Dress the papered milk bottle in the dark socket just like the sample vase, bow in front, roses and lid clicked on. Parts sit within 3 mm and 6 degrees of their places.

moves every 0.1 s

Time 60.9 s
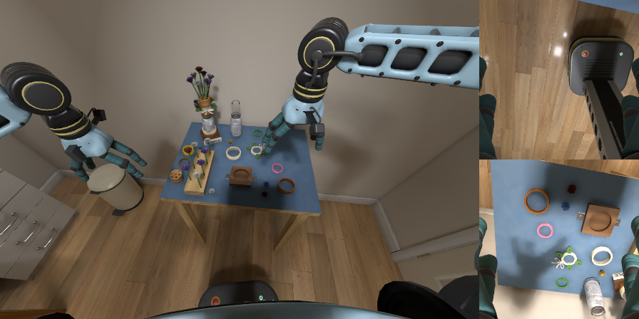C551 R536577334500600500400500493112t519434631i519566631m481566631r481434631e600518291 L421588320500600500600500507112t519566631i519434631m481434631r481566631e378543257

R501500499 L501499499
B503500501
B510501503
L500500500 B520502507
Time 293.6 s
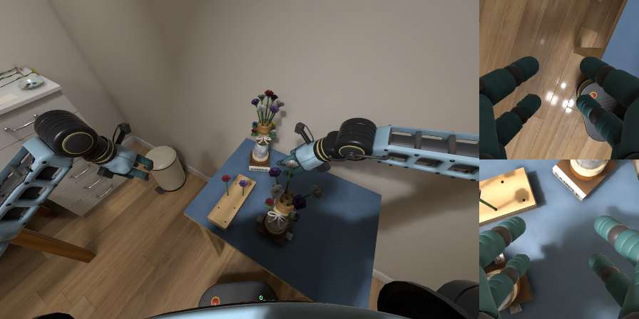C551 R541606341463584540574501567051t518467632i519534631m481534631r481467631e621541274 L428602329506595530598500481032t519524631i519476631m481476631r481524631e386580254

R471506516509482510500t500512500i500488500m500488500r500512500
R472506516509482510500t500506500i500489500m500489500r500505500
R472506513508482510500t500505500i500494500m500494500r500506500
R473506508508482510500t500503499i500497499m500497499r500504499
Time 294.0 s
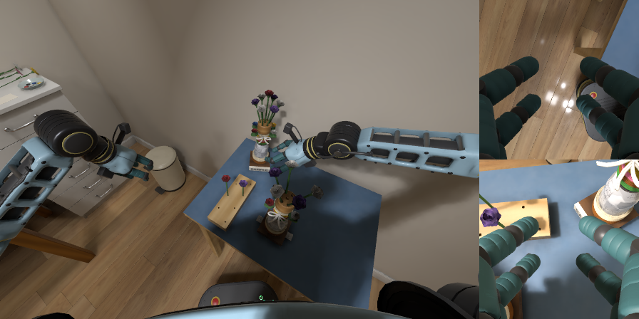C551 R530608346445574537557502582030t518477632i519523632m481523631r481476631e618542280 L428602329506595530598500481032t519524631i519476631m481476631r481524631e386580254

R474507501507482511500t500507498i500493498m500493498r500509498
R475508492506483512500t500501500i500498500m500499500r500502500
R476509485506483512500
R477509480505483512500
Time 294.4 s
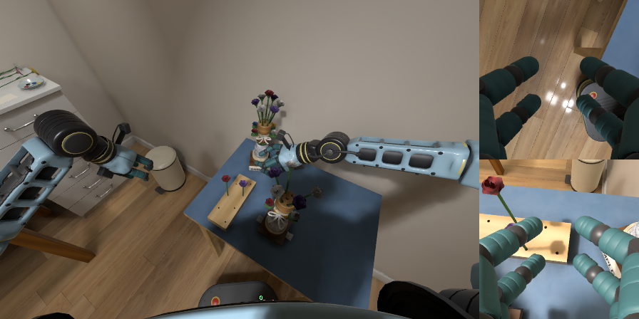C551 R521611343428563529538502592026t518479631i519521631m481521631r481479631e616547283 L428602329506595530598500481032t519524631i519476631m481476631r481524631e386580254

R477510478505483512500i500501500
R477509477504482512500
R478509478504483512500
R481507481503486510500
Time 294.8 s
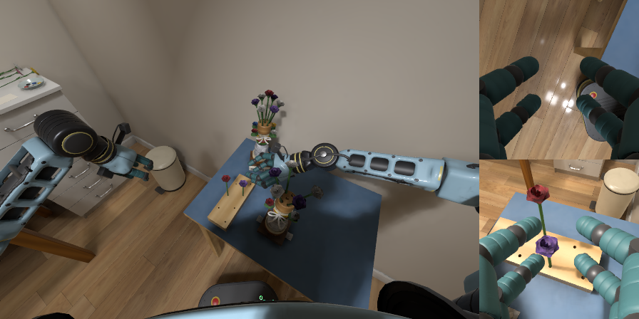C551 R512615336416551515518501598027t518479631i519521631m481521631r481479631e615558283 L428602329506595530598500481032t519524631i519476631m481476631r481524631e386580254

R487505487503490508500
R493502492
hold
hold
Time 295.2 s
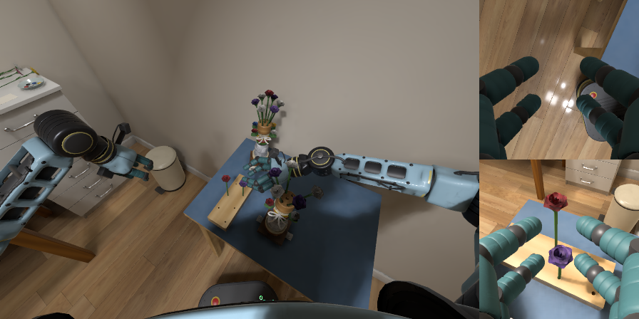C551 R510615333412547510511500599027t518479631i519521631m481521631r481479631e614563283 L428602329506595530598500481032t519524631i519476631m481476631r481524631e386580254

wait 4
R501500499
hold
hold
hold
R498514500499500499500e495511501
R496527500497500498500e490521502
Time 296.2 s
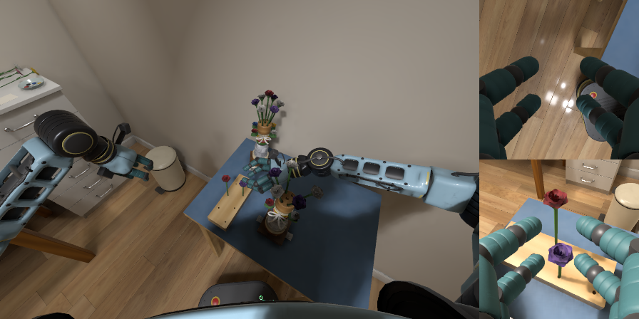C551 R509618333412547510511501599027t518479631i519521631m481521631r481479631e614564283 L428602329506595530598500481032t519524631i519476631m481476631r481524631e386580254

R492532501497500498500e487525504
R490528501
R486520501499500499500
R485513500
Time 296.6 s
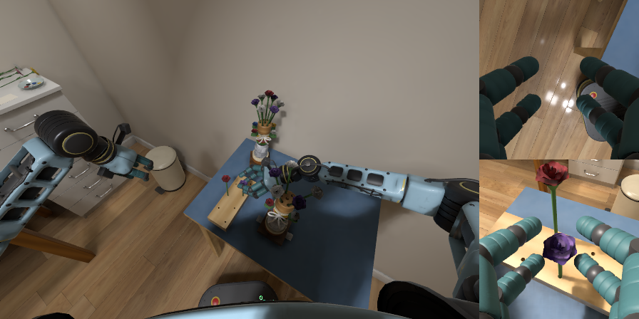C551 R505628334413549508511503599027t518479631i519521631m481521631r481479631e609572284 L428602329506595530598500481032t519524631i519476631m481476631r481524631e386580254

R489506500
hold
R499500499
hold
hold
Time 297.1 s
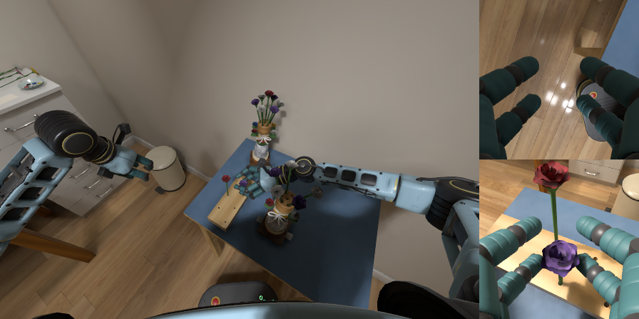C551 R503629334413549508511503599027t518479631i519521631m481521631r481479631e607573286 L428602329506595530598500481032t519524631i519476631m481476631r481524631e386580254

Rm500497500r500503500
Rm500494499r500506499
hold
Rm500494498r500506498
Rm500494498r500505498
